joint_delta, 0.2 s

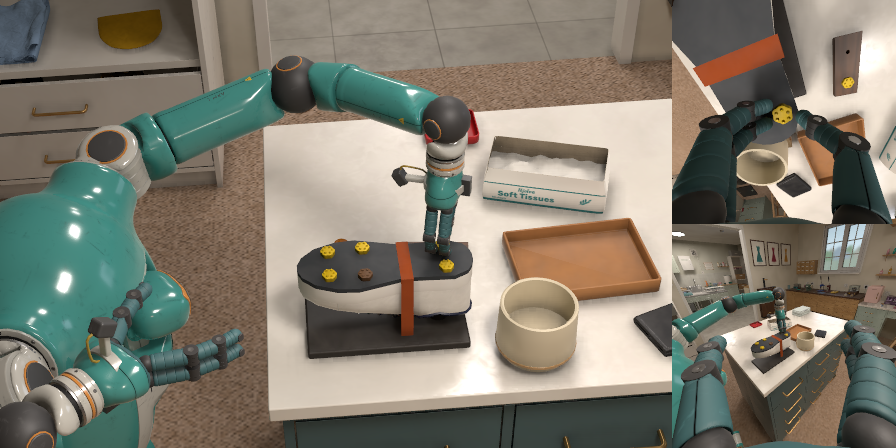R joints 39 62 53 131 -62 79 -78, 283 -251 450, 54 84 -7, 84 -54 1, 126, tips 0 -75 146, 12 74 147, -12 74 147. L joints 99 57 -71 72 -82 98 115, 563 245 162, 0 0 -100, 19 98 0, 25, tips 0 22 145, 12 -20 147, -12 -20 147. Torso joints 476. Base. Camera 603 -1137 1364, -12 75 -65, 99 12 -4

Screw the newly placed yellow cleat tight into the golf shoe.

L514505474505515487771501t500499500i500500500m500500500 B500500500
